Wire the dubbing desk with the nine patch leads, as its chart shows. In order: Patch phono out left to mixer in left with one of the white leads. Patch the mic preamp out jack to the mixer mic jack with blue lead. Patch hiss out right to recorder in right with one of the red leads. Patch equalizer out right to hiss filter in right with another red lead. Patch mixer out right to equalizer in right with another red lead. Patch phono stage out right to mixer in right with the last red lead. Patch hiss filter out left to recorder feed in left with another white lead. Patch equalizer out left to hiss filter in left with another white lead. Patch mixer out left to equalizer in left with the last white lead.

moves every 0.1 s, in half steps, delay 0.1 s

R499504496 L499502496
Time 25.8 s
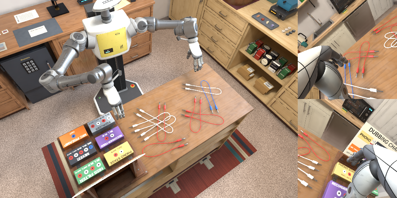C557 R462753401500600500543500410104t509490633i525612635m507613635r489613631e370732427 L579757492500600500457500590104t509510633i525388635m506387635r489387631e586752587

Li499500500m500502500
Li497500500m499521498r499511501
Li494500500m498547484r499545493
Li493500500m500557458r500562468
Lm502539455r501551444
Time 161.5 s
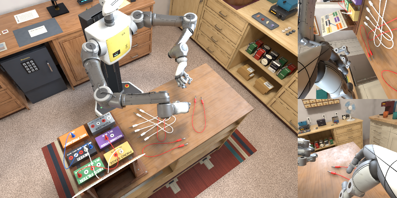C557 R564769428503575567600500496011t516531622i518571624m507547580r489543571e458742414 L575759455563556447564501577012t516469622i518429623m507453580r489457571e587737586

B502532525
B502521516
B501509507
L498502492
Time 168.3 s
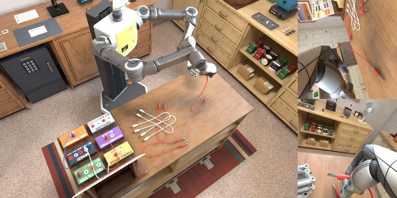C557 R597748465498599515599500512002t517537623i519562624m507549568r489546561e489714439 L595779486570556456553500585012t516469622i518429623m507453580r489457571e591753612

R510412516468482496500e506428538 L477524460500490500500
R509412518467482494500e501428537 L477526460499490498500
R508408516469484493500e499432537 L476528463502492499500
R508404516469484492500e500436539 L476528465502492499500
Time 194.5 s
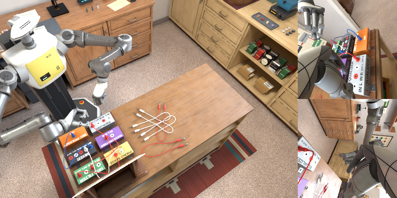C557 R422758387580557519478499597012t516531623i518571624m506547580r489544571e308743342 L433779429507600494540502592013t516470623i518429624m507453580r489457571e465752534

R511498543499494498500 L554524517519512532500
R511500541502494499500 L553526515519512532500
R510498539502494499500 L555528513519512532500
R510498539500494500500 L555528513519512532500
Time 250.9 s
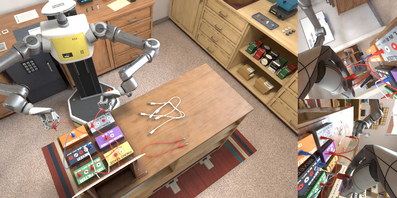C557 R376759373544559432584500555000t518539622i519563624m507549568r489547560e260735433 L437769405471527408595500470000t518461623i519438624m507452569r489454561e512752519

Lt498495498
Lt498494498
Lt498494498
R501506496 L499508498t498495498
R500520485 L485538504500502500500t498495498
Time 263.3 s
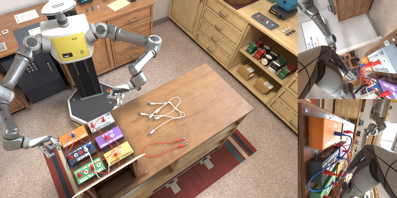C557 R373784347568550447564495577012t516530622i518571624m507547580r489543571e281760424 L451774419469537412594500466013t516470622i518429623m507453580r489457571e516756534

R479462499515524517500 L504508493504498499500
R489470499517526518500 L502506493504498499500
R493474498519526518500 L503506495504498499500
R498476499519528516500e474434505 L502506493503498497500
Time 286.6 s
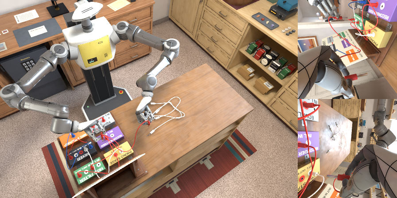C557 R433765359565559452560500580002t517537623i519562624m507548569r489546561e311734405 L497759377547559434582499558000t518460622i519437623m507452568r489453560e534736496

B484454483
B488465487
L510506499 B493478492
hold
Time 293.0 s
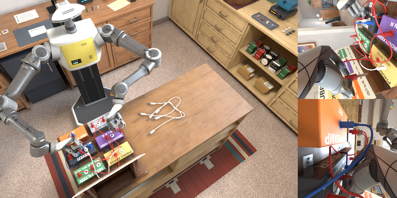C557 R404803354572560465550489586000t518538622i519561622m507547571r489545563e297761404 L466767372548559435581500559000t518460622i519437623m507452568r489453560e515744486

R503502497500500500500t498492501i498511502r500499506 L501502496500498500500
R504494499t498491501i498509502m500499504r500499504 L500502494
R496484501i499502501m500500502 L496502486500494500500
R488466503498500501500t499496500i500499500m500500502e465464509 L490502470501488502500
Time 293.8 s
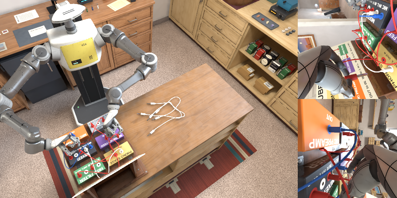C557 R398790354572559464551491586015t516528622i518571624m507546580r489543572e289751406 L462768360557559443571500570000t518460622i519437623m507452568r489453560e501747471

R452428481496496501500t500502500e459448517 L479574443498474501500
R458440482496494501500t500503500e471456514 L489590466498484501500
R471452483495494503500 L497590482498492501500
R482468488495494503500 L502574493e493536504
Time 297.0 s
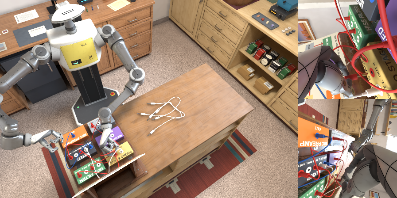C557 R385770350572559463546500589012t516531622i518571624m507546580r489543572e285741408 L458792349567554448559504581000t518460622i519437623m507452568r489453560e489766466

hold
hold
hold
L507504504495500514500e520500513
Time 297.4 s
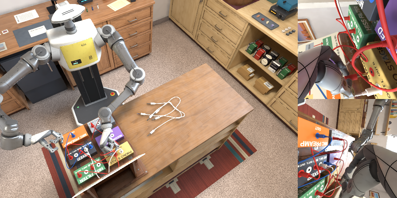C557 R385770350572559463546500589012t516531622i518571624m507546580r489543572e285741408 L458792349567554449559504581000t518460622i519437623m507452568r489453560e488766466

L512506507492500527500
L517510510490500534500
L517512510490500532500
L512514505491500523500
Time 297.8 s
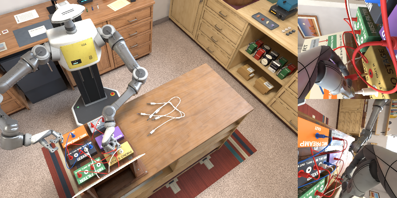C557 R385770350572559463546500589012t516531622i518571624m507546580r489543572e285741408 L460793351555563445556521580000t518460622i519437623m507452568r489453560e493770471

L506512500
L499512498
L499514498
L499512498501500496500
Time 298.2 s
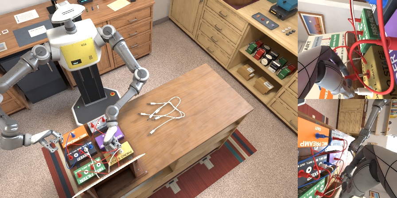C557 R385770350572559463546500589012t516531622i518571624m507546580r489543572e285741408 L460795351552564444555525580000t518460622i519437623m507452568r489453560e494773472

L501510498502500493500
L499508496504500493500
L497508497504500493500
L497506497504500491500
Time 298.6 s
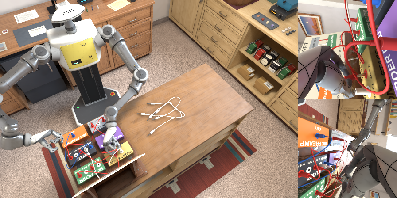C557 R385770350572559463546500589012t516531622i518571624m507546580r489543572e285741408 L459796351555563445556520580000t518460622i519437623m507452568r489453560e493772471

L497506497503500489500
L497508495505500486500
L495508495506500484500
L492508494508500482500
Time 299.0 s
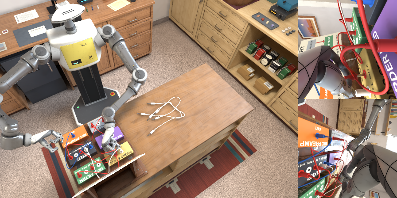C557 R385770350572559463546500589012t516531622i518571624m507546580r489543572e285741408 L458796351561558447558512581000t518460622i519437623m507452568r489453560e491770469

L492510494508500482500
L497508495505500486500
hold
hold
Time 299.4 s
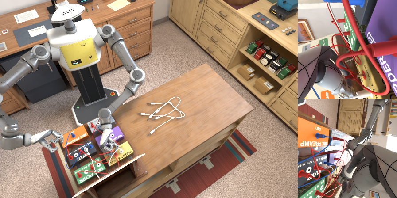C557 R385770350572559463546500589012t516531622i518571624m507546580r489543572e285741408 L457797350567554449559504581000t518460622i519437623m507452568r489453560e488769466

L504506499t501486494i502514493r500501501
L504510499t503475488i505524485m500500501
L503516497t505465480i508532476
L501524498t505465480
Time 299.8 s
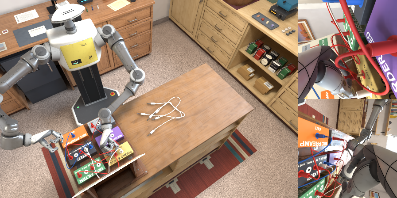C557 R385770350572559463546500589012t516531622i518571624m507546580r489543572e285741408 L457797350567554449559504581000t518460622i519438623m507452569r489454561e488769467

L501530498t505465480m500500499
L503530497t505465479r500500499
L503532497t505465479
L503538497t505465479
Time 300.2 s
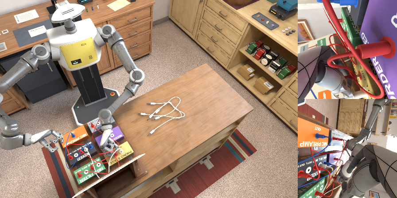C557 R385770351572559463546500589012t516531622i518571624m507546580r489543572e286741407 L457800350567553448559504581000t518459622i519437623m507452568r489454560e487771467

L503542497t505465479r500499500e503510505
R503504495 L501536498t505465479
L501532498t505465480
Lt505465480
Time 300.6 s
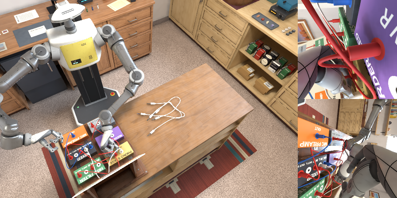C557 R385770351572559463546501589012t516531622i518571624m507546580r489543572e286741407 L457802350567553448559504581000t518459622i519437623m507452568r489453560e487772467

L501532498t505466480
Lt505466479
Lt505466480
L503524497t503475487i505524485m500500503r500501502
R505504495 L503518497t500494496i501507496m500502507r500503507
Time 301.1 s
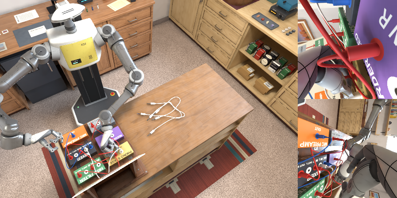C557 R385770351572559463546500589012t516531622i518571624m507546580r489543572e286741407 L457802350567554448559504581000t518460622i519437623m507452569r489453561e487772467

R512504499 L504510499500500500500t498508500i499494501m500501508r500501507
R520502507500502500500 L504504499t499510501i499491502r500502508
R531498517499504498500 L504494499t498510501i498490502
R535496524499506498500 L501488502t499507501i499495501m500500502
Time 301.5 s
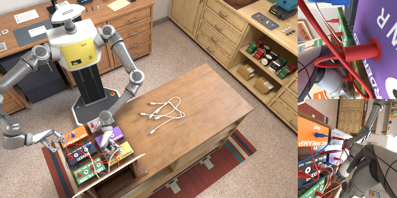C557 R389770352572559462547500588012t516531622i518571624m507546580r489543572e285741408 L457803350567554449559504581012t516469622i518429624m507453576r489457571e487772467

R540498527 L495472514t500502500i500499500m500500504
R539500525500504500500 L492452525t500499500i500502500
R540500521500504500500 L495432543502498499500
R536500520499504498500 L501424560t500498500e548448519
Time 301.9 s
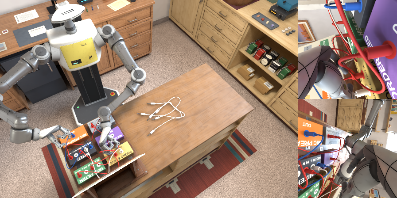C557 R396769357570558459550500587012t516531622i518571624m507546580r489543572e286740407 L456793356567553449559504581013t516470622i518429624m507453580r489457571e492767468

R534500520499504498500 L509426566506496507500
R532502519e493482504 L517438564512490513500
R531500517500502500500 L523452558516484521500
R531500515500504500500 L527462549519482526500
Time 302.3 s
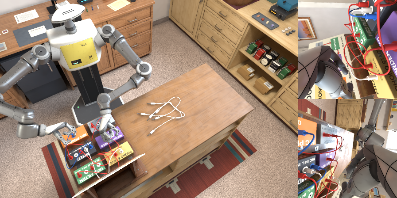C557 R402769361570558458552500586012t516531622i518571624m507546580r489543572e287739407 L458779369565562456554504584012t516469622i518429624m507453580r489457571e501759473

R531502515 L532470543520480530500
R531502517499502498500 L533476539518480530500
R529500515499502498500 L536482536517480533500
R529500515500504500500 L540486533517480533500
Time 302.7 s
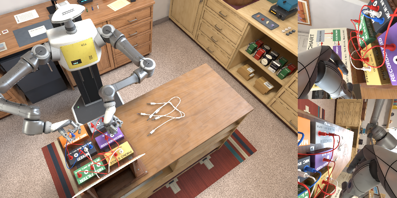C557 R408768365569557456554500584012t516531622i518571624m507546580r489543572e289738406 L464774379555579472541503591012t516469622i518429624m507453580r489457571e506754477

R529500515500504500500 L541490531517480533500
R529502517 L540494529514482531500e528482528
R529500515500502500500 L544496526512480532500
R528502513500502500500e499476502 L545498523510480532500
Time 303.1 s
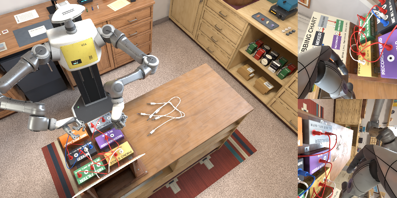C557 R413768368568557454556500583012t516531622i518571624m507546580r489543572e291737405 L471772386538592488528501596012t516469622i518429624m507453580r489457571e511752482

R528502513500504500500e499476502 L549502520509480535500
R528500513e499480502 L548506519507482535500
R526500514499502498500e497484503 L550508518507482533500
R524502512499502498500 L550510516507482533500
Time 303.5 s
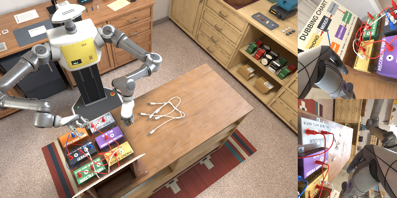C557 R419767371567557453557500582012t516531622i518571624m507546580r489543572e293735404 L480773391515599496515501599012t516469622i518429624m507453580r489457571e515755489

R524502512 L551512514505480534500
R524502512500504500500 L553514513503480534500
R524500512 L552516511501482535500
R524502512 L552518511501482535500
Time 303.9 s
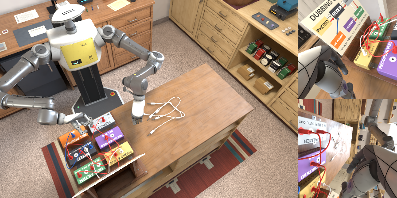C557 R423767374567557451559500581012t516531622i518571624m507546580r489543572e296733403 L489775394491600499501501600012t516469622i518429624m507453580r489457571e519758496

R523502509500502500500 L554520509501482535500
R520502507 L551520507498482533500
R518502508499504498500 L551522507496482534500
R517500508 L551522507496480534500
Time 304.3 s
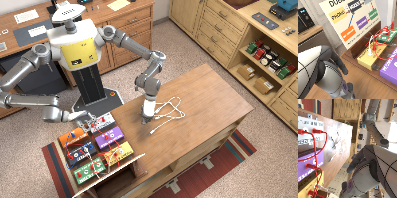C557 R427767377566556450561500580012t516531622i518571624m507546580r489543572e298731402 L498778396467594496488500599012t516469622i518429624m507453580r489457571e522764503

R512500505e495472505 L549520506494480534500
R509502502e493474506 L547520506494482533500
R506504498500502500500e493486504 L545518507492482533500
R501504496e491492504 L539516508492482531500
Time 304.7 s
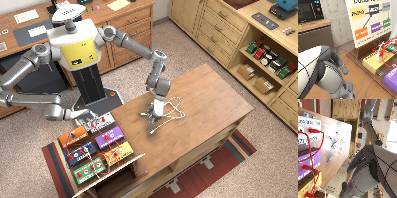C557 R429767378566556449561500579012t516531622i518571624m507546580r489543572e300729402 L507781398446583486475500597012t516469622i518429624m507453580r489457571e523770510

Re491492504 L529510507492486527500
R498504494 L518506506494490518500
L510502499496494509500
hold
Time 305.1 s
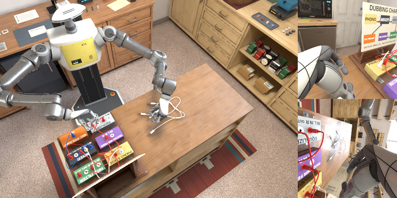C557 R429766378565556449562500579012t516531622i518571624m507546580r489543572e299729402 L511781399437574478467500594012t516469622i518429624m507453580r489457571e524774515

hold
hold
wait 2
L497502497
hold
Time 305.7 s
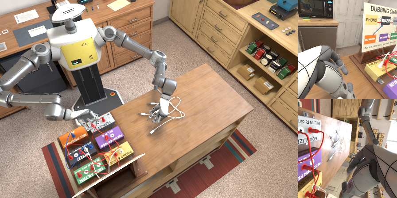C557 R429767378565556449562500579012t516531622i518571624m507546580r489543572e299729402 L510781399437574478467500594012t516469622i518429624m507453580r489457571e524774515

hold
hold
B501500500
B507502504
B519505510
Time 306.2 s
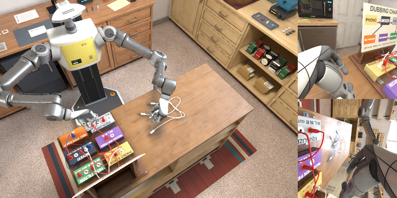C557 R429766378565556449562500579012t516531622i518571624m507546580r489543572e300729401 L510781399437574478467500594012t516469622i518429624m507453580r489457571e524774515

B531509517
B539511521
B540512522
B534510519
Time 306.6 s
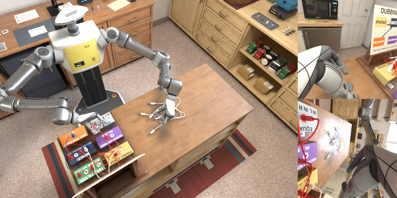C557 R447767371568556452558499582012t516531622i518571624m507546580r489543572e319730386 L526782395438574475462500593012t516469622i518429624m507453580r489457571e535774512

B524507514
hold
hold
hold
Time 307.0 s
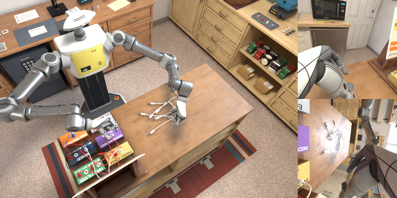C557 R458767367569556455555500584012t516531622i518571624m507546580r489543572e326729380 L537781394439574473459500591012t516469622i518429624m507453580r489457571e540774512

hold
hold
hold
hold
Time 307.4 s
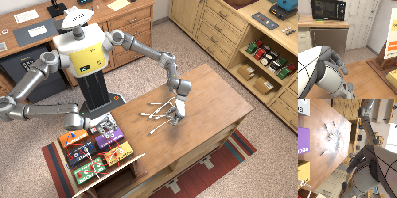C557 R457767367569556455555500583012t516531622i518571624m507546580r489543572e326729380 L536781394439574473460500591012t516469622i518429624m507453580r489457571e540774511

hold
hold
hold
R501504496 L501508498500498500500
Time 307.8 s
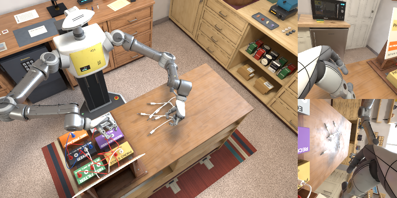C557 R457766367569556454555500583012t516531622i518571624m507546580r489543572e326729380 L536781395439574473459500591012t516469622i518429624m507453580r489457571e540774511

R498506501 L493524504500492500500
R491508504 L481542513500484500500
R486510510 L469562523500476500500
R483512515 L460576529500472500500
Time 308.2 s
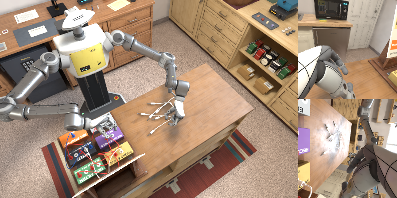C557 R456767369569556455555500583012t516531622i518571624m507546580r489543572e324729381 L534786396441574468452500588012t516469622i518429624m507453580r489457571e539780518

R483514515500498500500 L456584530501472502500
R485514514 L458582527501474502500
R487512507 L466566521500476500500
R492510502 L479544514500482500500
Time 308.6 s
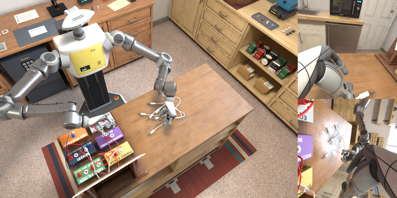C557 R453769373570556455554500584012t516531622i518571624m507546580r489543572e321729382 L525802402449574457436500577012t516469622i518429624m507453580r489457571e533794528

R496508499 L491522504
hold
L501506498
hold
